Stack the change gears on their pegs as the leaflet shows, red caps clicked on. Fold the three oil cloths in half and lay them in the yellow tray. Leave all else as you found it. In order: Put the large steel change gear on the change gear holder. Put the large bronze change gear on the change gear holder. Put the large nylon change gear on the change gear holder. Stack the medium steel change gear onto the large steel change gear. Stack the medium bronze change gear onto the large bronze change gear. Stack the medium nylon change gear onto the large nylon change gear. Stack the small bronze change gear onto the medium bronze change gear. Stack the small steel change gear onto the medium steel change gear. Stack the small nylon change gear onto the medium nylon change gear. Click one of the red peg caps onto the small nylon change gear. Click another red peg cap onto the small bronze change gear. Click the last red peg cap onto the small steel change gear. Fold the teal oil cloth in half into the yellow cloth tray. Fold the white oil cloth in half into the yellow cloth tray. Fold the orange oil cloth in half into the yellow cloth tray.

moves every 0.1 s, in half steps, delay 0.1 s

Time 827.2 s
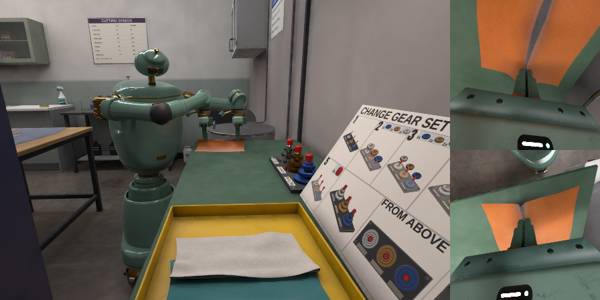C515 R469571566500600500496500600002e429528506 L512572566500600499496501600002e516533637

R500494500
hold
hold
R498512500 L500512502
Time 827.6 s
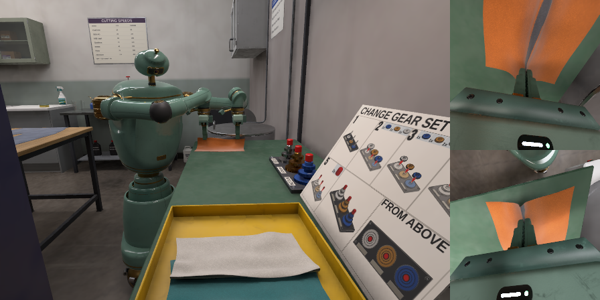C515 R469570566500600500496500600002e429528506 L511571566500600500496500600002e516533637

R498526498 L498524502
R498534498 L498530502
R498532500 L500530502
R498526500 L500526502
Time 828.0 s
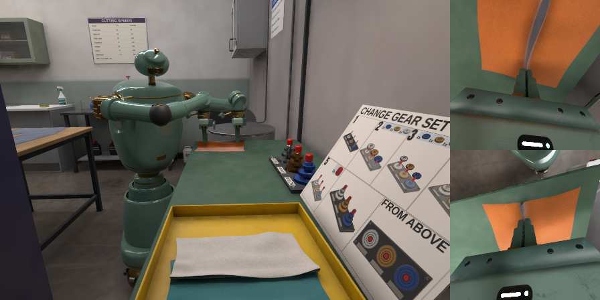C515 R469577566500600500496500600002e429532505 L511577566500600500496500600002e516536638

R498522500 L498518500500500500500
R498516500 L498512500
R500518500500500500510 L500510500
R502518500500500500508 L502510500
